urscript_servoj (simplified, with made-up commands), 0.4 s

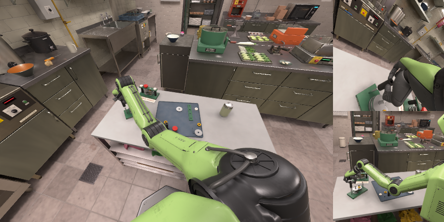R joints 49 -11 66 -76 -23, 716 -37 131, 10 -10 -99, 89 45 4, 6, tips 18 32 106, 19 61 108, 7 45 62, -10 43 56. Torso joints 578. Head -28 49. Camera 119 -37 633, 58 -31 -75, -48 -88 0
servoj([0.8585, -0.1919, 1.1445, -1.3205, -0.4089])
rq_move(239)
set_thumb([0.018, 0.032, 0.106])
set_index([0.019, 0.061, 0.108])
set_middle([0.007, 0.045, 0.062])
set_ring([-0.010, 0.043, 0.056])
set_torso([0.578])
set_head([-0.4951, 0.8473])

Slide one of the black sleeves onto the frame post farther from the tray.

servoj([0.8557, -0.1909, 1.1350, -1.3015, -0.4136])
rq_move(255)
set_thumb([0.018, 0.038, 0.103])
set_index([0.020, 0.053, 0.104])
set_ring([-0.010, 0.043, 0.057])
